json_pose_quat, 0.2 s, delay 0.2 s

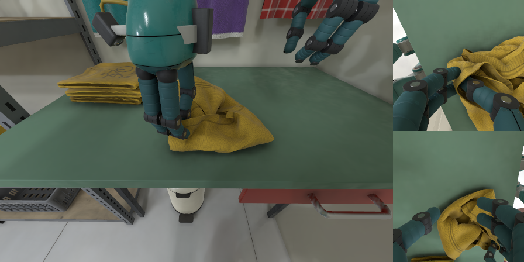R 441 -168 1003, 0 13 -99, -100 7 1, 46, tips 0 -32 145, 12 31 147, -12 31 147. L 350 27 915, 0 0 -100, 93 -36 0, 0, tips 0 9 147, 12 -5 148, -12 -5 148. Base. Head 0 42. Camera 192 0 1045, 74 0 -67, 0 -100 0
{"right": {"position": [0.441, -0.168, 1.003], "rotation": [0.045, -0.679, 0.731, 0.049], "gripper": 0.046, "thumb": [0.000, -0.032, 0.145], "index": [0.012, 0.031, 0.147], "middle": [-0.012, 0.031, 0.147]}, "left": {"position": [0.350, 0.027, 0.915], "rotation": [0.000, 0.824, 0.566, -0.001], "gripper": 0.000, "thumb": [0.000, 0.009, 0.147], "index": [0.012, -0.005, 0.148], "middle": [-0.012, -0.005, 0.148]}, "base": [0.000, 0.000, 0.000], "head": [0.000, 0.732]}

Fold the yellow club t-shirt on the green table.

{"right": {"gripper": 0.047, "thumb": [0.000, -0.033, 0.145], "middle": [-0.012, 0.031, 0.146]}, "left": {"position": [0.350, 0.027, 0.918], "rotation": [0.000, 0.829, 0.559, -0.001], "thumb": [0.000, -0.017, 0.132], "index": [0.012, 0.017, 0.137], "middle": [-0.012, 0.016, 0.137]}}
